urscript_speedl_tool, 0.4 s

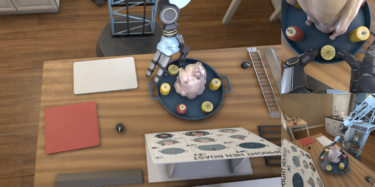R 181 917 536, 20 90 -38, -83 -5 -56, 62, tips 0 -45 176, 30 122 160, 0 40 178, -30 122 160. Camera 949, 3 92 40, 100 -3 0

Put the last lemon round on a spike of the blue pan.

speedl(in_tool([0.034, 0.006, -0.075, 0.00, 0.00, 0.00]), a=5)
rq_move(155)
set_thumb([0.000, 0.007, -0.001])
set_index([0.000, 0.000, 0.000])
set_middle([0.000, 0.000, 0.000])
set_ring([0.000, 0.002, -0.003])
